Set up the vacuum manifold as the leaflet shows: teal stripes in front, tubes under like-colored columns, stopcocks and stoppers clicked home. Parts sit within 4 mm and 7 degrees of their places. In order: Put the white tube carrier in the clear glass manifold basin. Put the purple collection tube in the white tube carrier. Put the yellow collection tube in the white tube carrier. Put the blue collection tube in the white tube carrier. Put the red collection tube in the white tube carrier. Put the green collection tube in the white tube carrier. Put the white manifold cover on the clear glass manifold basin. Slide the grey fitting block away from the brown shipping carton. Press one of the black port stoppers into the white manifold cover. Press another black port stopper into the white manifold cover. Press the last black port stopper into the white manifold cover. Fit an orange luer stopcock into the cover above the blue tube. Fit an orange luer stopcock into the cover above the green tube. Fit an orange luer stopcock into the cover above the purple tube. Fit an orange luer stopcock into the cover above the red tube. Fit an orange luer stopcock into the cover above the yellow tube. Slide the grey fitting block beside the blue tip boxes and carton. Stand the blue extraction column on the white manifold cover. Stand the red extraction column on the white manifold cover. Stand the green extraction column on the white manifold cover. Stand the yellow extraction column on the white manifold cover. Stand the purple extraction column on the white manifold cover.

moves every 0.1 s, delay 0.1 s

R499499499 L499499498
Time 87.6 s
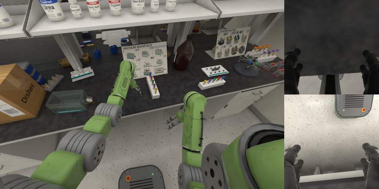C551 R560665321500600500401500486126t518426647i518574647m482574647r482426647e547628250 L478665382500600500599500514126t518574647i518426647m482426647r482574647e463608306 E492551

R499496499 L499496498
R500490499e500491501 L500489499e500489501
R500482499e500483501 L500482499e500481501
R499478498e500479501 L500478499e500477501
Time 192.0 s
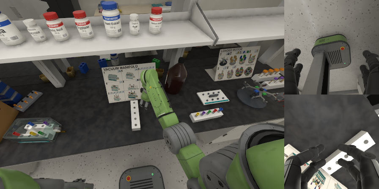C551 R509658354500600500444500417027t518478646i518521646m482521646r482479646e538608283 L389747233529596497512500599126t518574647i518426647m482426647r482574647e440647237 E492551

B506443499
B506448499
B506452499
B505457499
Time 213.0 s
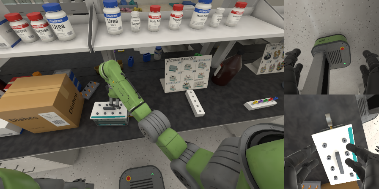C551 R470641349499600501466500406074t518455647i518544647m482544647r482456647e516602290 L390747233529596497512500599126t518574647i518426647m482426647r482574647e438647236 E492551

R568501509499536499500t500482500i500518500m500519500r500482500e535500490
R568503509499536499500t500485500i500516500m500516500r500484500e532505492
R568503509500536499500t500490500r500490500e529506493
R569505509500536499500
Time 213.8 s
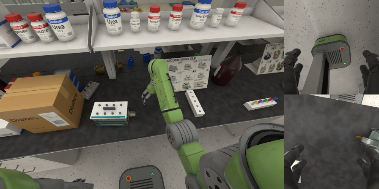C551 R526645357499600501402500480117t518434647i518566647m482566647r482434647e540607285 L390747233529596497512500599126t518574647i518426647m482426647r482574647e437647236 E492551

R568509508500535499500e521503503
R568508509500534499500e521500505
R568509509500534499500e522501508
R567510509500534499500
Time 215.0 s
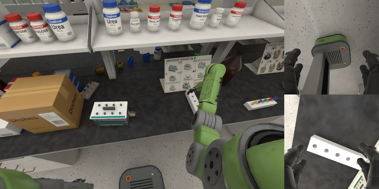C551 R607663368500600499454501589117t518434647i518566647m482566647r482434647e572612300 L389747233529596497512500599126t518574647i518426647m482426647r482574647e437647236 E492551

R522511502
hold
hold
hold
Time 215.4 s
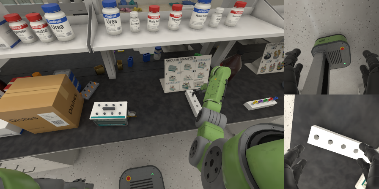C551 R611665369500600500454500589117t518434647i518566647m482566647r482434647e574612301 L389747233529596497512500599126t518574647i518426647m482426647r482574647e437647236 E492551

hold
hold
R500501500
R499500500
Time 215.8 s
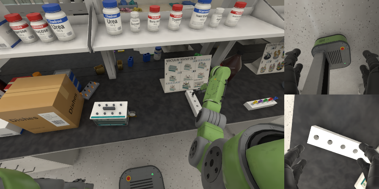C551 R611665369501600500454500589117t518434647i518566647m482566647r482434647e574612301 L389747233529596497512500599126t518574647i518426647m482426647r482574647e437647236 E492551

hold
hold
hold
B500501504
B499505515
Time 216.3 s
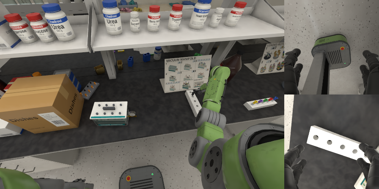C551 R611665369501600500454500589117t518434647i518566647m482566647r482434647e574612302 L389747233529596497512500599126t518574647i518426647m482426647r482574647e437647236 E492551

B498510532
B497514548
B496518560
B495521568
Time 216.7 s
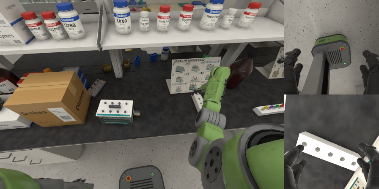C551 R610665369500600500454500589117t518434647i518566647m482566647r482434647e570612302 L388747232529596496512500599126t518574647i518426647m482426647r482574647e434647234 E492551

B494522572
B495521570
B495519564
B496515553
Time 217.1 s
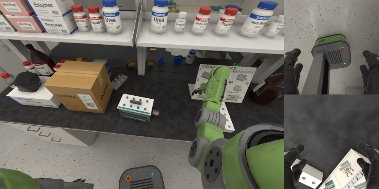C551 R611664369501600500454500589117t518434647i518566647m482566647r482434647e573612303 L390747232529596497512500599126t518574647i518426647m482426647r482574647e437647234 E492551

B497511539
R503501499 B499506521
B502503509
B509503507
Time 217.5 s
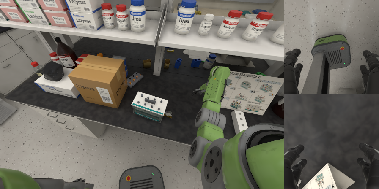C551 R611664369501600500454501589117t518434647i518566647m482566647r482434647e575612302 L390747233529596497512499599126t518574647i518426647m482426647r482574647e438648237 E492551

B518507514
B527512522
B536516530
B544520537
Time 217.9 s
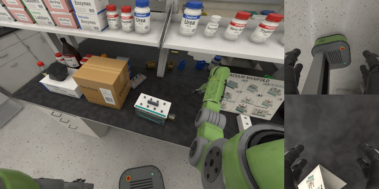C551 R610665370500600501454500589117t518434647i518566647m482566647r482434647e570612306 L388746234528596497512499599126t518574647i518426647m482426647r482574647e433648239 E492551

B549523542
B554525546
B556525548
B558526550
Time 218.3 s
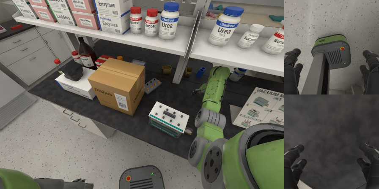C551 R611665369501600500454500589117t518434647i518566647m482566647r482434647e571612306 L389747233529596497512500599126t518574647i518426647m482426647r482574647e435647238 E492551

B557527549
B556526548
B552524545
B548522541
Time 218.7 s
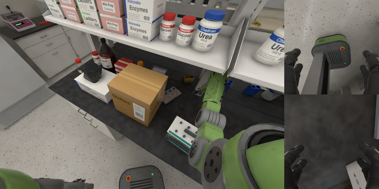C551 R611665369501600500454500589117t518434647i518566647m482566647r482434647e572612304 L389747232529596496512500599126t518574647i518426647m482426647r482574647e435647237 E492551

B541519535
B534515528
B525510521
B515506513
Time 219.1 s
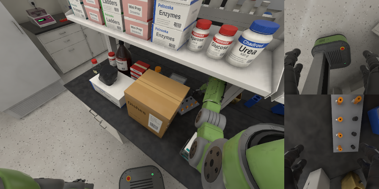C551 R611665368501600500454501589117t518434647i518566647m482566647r482434647e575612301 L390747231529596496512500599126t518574647i518426647m482426647r482574647e438647235 E492551

hold
hold
R503501498 B500500500
R506512504
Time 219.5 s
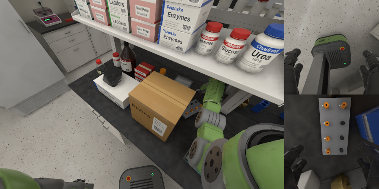C551 R611665369501600500454500589117t518434647i518566647m482566647r482434647e575612301 L390747232529596497512500599126t518574647i518426647m482426647r482574647e437647236 E492551

R509524511
R510531513500501500500
R509529510
R506518504
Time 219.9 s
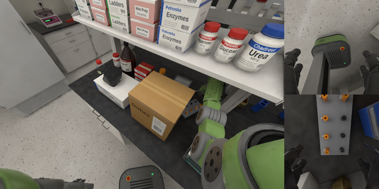C551 R614675373500600499454501589117t518434647i518566647m482566647r482434647e578612306 L389747233529596496512500599126t518574647i518426647m482426647r482574647e437647236 E492551

R503505499501500500500
hold
R500499498501500500500
hold
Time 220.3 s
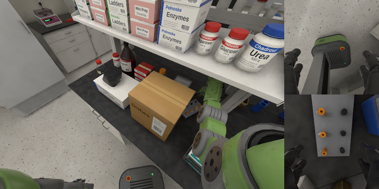C551 R615678373500600500454500589117t518434647i518566647m482566647r482434647e578612306 L389747233529596497512500599126t518574647i518426647m482426647r482574647e437647236 E492551

hold
R499505504
R499512506
R499518504
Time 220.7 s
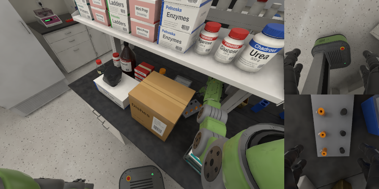C551 R615679375500600500454500589117t518434647i518566647m482566647r482434647e579612307 L389747233529596497512500599126t518574647i518426647m482426647r482574647e437647236 E492551

R499521500
R499520499
R500518499
R500513499
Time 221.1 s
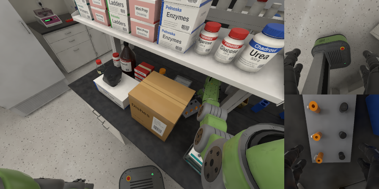C551 R615688375500600500454500589117t518434647i518566647m482566647r482434647e579612309 L389747233529596497512500599126t518574647i518426647m482426647r482574647e437647236 E492551

R500508498
R500503499
hold
hold
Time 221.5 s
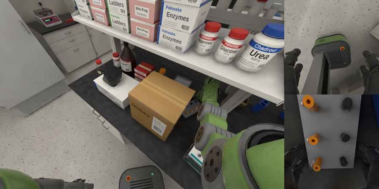C551 R615691375500600500455500589116t518434647i518566647m482566647r482434647e579612309 L389747233529596497512500599126t518574647i518426647m482426647r482574647e437647236 E492551

Rt500504500i500498500m500498500r500502500
Rt500509500i500492500m500492500r500508500
Rt500512500i500489500m500489500r500511500
Rt500509500i500489500m500489500r500511500
Rt500501500i500496500m500496500r500504500
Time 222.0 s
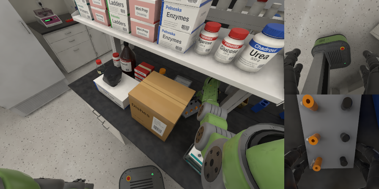C551 R615691375500600500454500589097t518443647i518557647m482557647r482443647e579612309 L389747233529596497512500599126t518574647i518426647m482426647r482574647e437647236 E492551

Rt500497501i500496501m500495501r500504501
Rt500506502i500483501m500482501r500517501
Rt500517501i500470499m500469499r500531499
Rt500520500i500466497m500466497r500536497
hold
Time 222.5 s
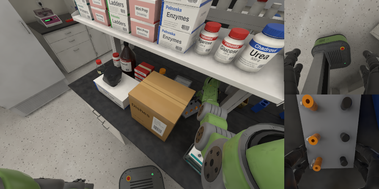C551 R615691375500600500455500589094t518444648i518554647m482554647r482444647e579612309 L389747232529596497512500599126t518574647i518426647m482426647r482574647e437647236 E492551

hold
R501499498i500468498
R502499497
R504499495
R505499494
hold
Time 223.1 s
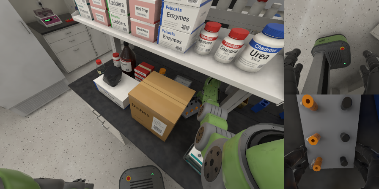C551 R616691374500600500455500589094t518444648i518554647m482554647r482444647e580613308 L389747232529596497512500599126t518574647i518426647m482426647r482574647e437647236 E492551

R501499498500501500500
hold
R499499499500500500500
R500499498
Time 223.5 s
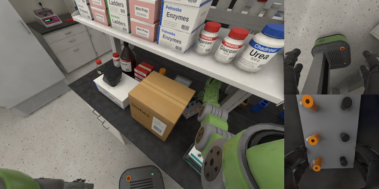C551 R617691374500600500455500589094t518444647i518554647m482554647r482444647e580613308 L389747233529596497512500599126t518574647i518426647m482426647r482574647e437647236 E492551

R504499495
R508499492
R511499489500501500500
R513499487
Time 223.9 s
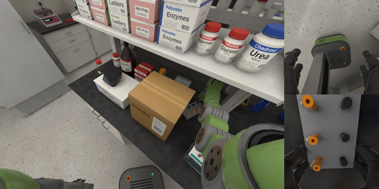C551 R620691371500600500456500590094t518444647i518554647m482554647r482444647e581613306 L389747232529596497512500599126t518574647i518426647m482426647r482574647e437647236 E492551

R515499486
R515499486500501500500
R517499484
R518499482500501500500
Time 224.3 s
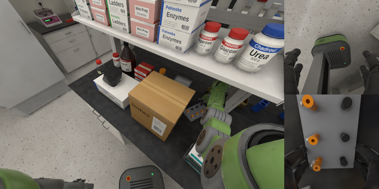C551 R626691366500600500457500590094t518444647i518554647m482554647r482444647e584615303 L389747233529596497512500599126t518574647i518426647m482426647r482574647e437647236 E492551

R519499481500501499500
R520499480500502499500
R522499479500502500500
R522499478500502500500
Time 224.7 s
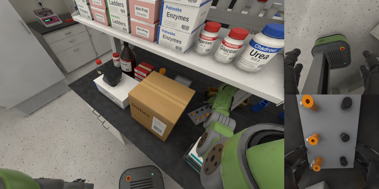C551 R635691358500600500459500591094t518444647i518554647m482554647r482444647e587616299 L389747233529596497512500599126t518574647i518426647m482426647r482574647e437647236 E492551

R522499477500502500500
R522499475500502500500
R523499474500502500500
R524499474500503500500
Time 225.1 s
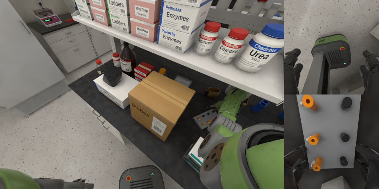C551 R644691348500600500462500592094t518444647i518554647m482554647r482444647e591617294 L389747233529596497512500599126t518574647i518426647m482426647r482574647e437647236 E492551

R524499473500503500500
R524499472500503499500
R523499472500504499500
R523499471500504500500
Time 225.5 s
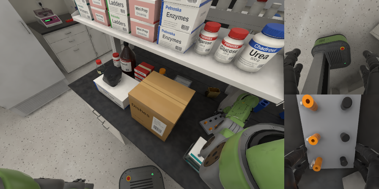C551 R654691337500600500467500594094t518444647i518554647m482554647r482444647e595617289 L389747233529596497512500599126t518574647i518426647m482426647r482574647e437647236 E492551

R523499470500504500500
R523499470500505500500
R522499469500505500500
R521499469500505500500
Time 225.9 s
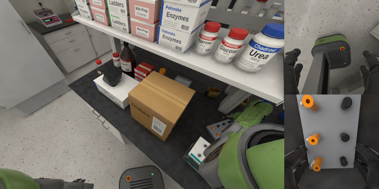C551 R664691325500600500473500596094t518444647i518554647m482554647r482444647e600616284 L389747233529596497512500599126t518574647i518426647m482426647r482574647e437647236 E492551

R519499468500505499500
R518499468500505499500
R518499468500506500500
R517499469500506500500
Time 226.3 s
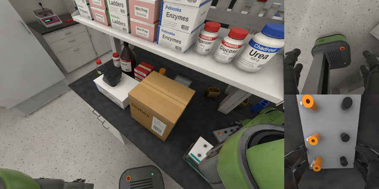C551 R672691312500600500481500598094t518444647i518554647m482554647r482444647e604615278 L389747233529596497512500599126t518574647i518426647m482426647r482574647e437647236 E492551

R516499469500506500500
R514499470500506500500
R513499470500506500500
R511499471500507499500
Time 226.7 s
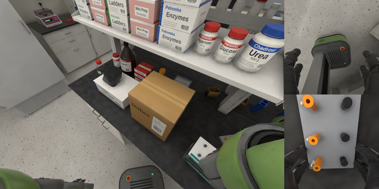C551 R678691300500600500490500599094t518444647i518554647m482554647r482444647e607614273 L389747233529596497512500599126t518574647i518426647m482426647r482574647e437647236 E492551

R510499472500507499500
R508499473500506500500
R507499474500506500500
R507499475500506500500
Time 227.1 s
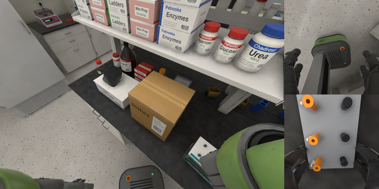C551 R682691289500600500499500600094t518444647i518554647m482554647r482444647e609614268 L389747233529596497512500599126t518574647i518426647m482426647r482574647e437647236 E492551

R505499477500506500500
R504499478500506500500
R503499480500505500500
R502499482500504500500
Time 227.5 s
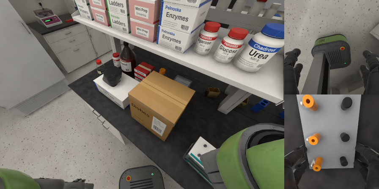C551 R684691280500600500508500600094t518444647i518554647m482554647r482444647e610614264 L389747233529596497512500599126t518574647i518426647m482426647r482574647e437647236 E492551

R501499484500504500500
R501499486500504499500
R501499489500503499500
R500499491500502500500
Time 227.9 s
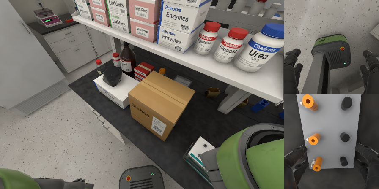C551 R685691274500600500514500599094t518444647i518554647m482554647r482444647e610615261 L389747233529596497512500599126t518574647i518426647m482426647r482574647e437647237 E492551

R500499494500502500500
R500499496
hold
hold
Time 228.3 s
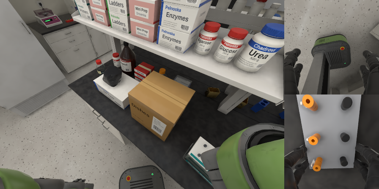C551 R685691273500600500515500599094t518444647i518554647m482554647r482444647e610615260 L389747233529596497512500599126t518574647i518426647m482426647r482574647e437647237 E492551

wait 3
R498498499
hold
R499498500
hold
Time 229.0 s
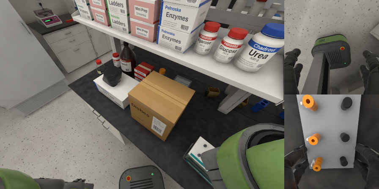C551 R685691273500600500515500599097t518442648i518555647m482555647r482443647e610615260 L389747233529596497512500599126t518574647i518426647m482426647r482574647e437647237 E492551

hold
Rt500514501i500476499m500475499r500527500
Rt500505501i500492501m500492501r500509501
Rt500499500i500501500m500501500r500499500
Rt500499500i500501500m500501500r500499500
Rt500499500i500502500m500502500r500499500
Rt500498500i500502500m500502500r500498500
Rt500495500i500506500m500506500r500495500
Rr500495500
Rt500498499r500497500
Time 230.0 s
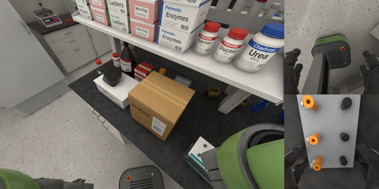C551 R685691273500600500515500599106t518438647i518560647m482560647r482438647e610615260 L389747233529596497512500599126t518574647i518426647m482426647r482574647e437647237 E492551

Ri500502499
R499499499m500501500
R499496499
R499491499i500501500
R499482500
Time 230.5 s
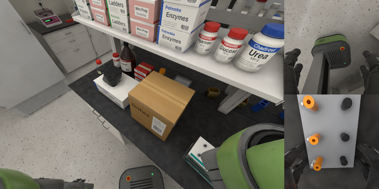C551 R685690273500600500515500599109t518437647i518562646m482562647r482437647e610615260 L389747233529596497512500599126t518574647i518426647m482426647r482574647e437647237 E492551

R499474500
R499469500e499491500 Le500500501
R499471500
R499481500
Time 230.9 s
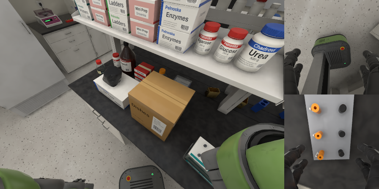C551 R685680273501600500515500599110t518437647i518563646m482562647r482437647e609613260 L389747233529596497512500599126t518574647i518426647m482426647r482574647e437647237 E492551

R499492500
hold
hold
R491489497t500503500i500497500m500499500r500502500
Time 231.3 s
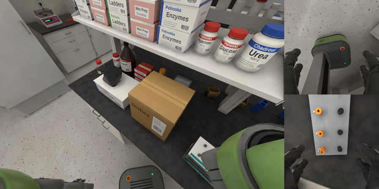C551 R685677273500600500515500599110t518437647i518563646m482562647r482437647e609612260 L389747233529596497512500599126t518574647i518426647m482426647r482574647e437648237 E492551

R482478494t500509500i500491500m500493500r500508500
R472469490t500512500i500488500m500489500r500512500
R467467488i500488500m500489500r500512500
R468470488t500505500i500488500m500489500r500512500
